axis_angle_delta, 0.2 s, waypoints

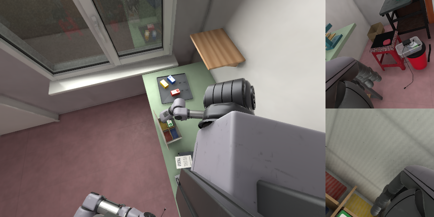R 207 -272 94, -6 -7 -100, 78 62 -9, 41, tips 24 -9 124, 21 54 125, 5 40 64, -11 40 66, -27 37 59. L 383 391 70, 8 4 -100, 92 -39 6, 96, tips 15 12 123, 26 -105 124, 5 -106 125, -16 -106 122, -40 -102 103. Base. Head -74 69. Camera 175 -54 924, 10 -35 -93, -96 -27 0

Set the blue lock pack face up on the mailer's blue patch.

right position: 0.2 -2.0 3.0; rotation: 0.11 -0.41 -0.91 8.3; gripper: 4.1; thumb: 0.0 0.0 0.0; index: 0.0 0.0 -0.1; middle: 0.0 0.0 0.0; ring: 0.0 0.0 0.0; little: 0.0 0.0 0.0
left position: 0.0 0.0 0.0
base: 0.0 0.0 0.0
head: 0.5 -0.1
